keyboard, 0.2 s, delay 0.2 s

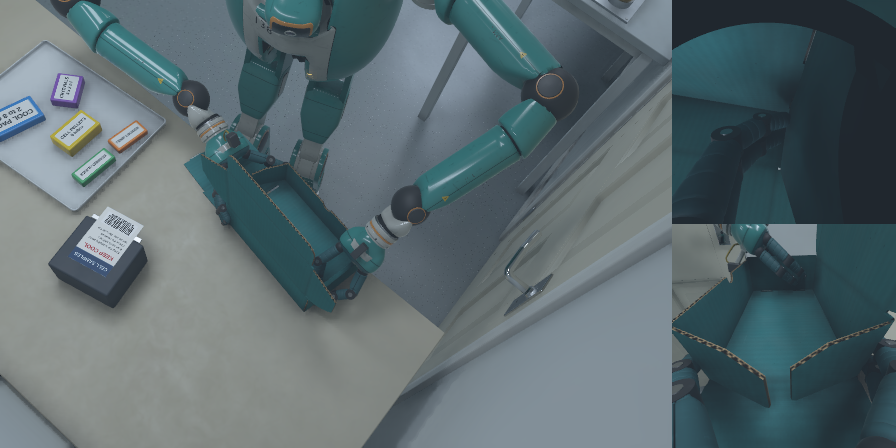R 28 1086 562, 62 34 -70, -74 -2 -67, 126, tips 0 -87 137, 12 84 139, -12 83 141. L 152 1076 375, -60 65 -47, 68 11 -72, 8, tips 0 21 147, 12 -1 143, -12 -7 146. Base. Camera 1963, 15 89 42, 99 -17 0

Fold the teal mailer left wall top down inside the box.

R> thumb 0 -3 -2 index 0 3 -2 middle 0 3 -2 L> x1 index 0 -11 5
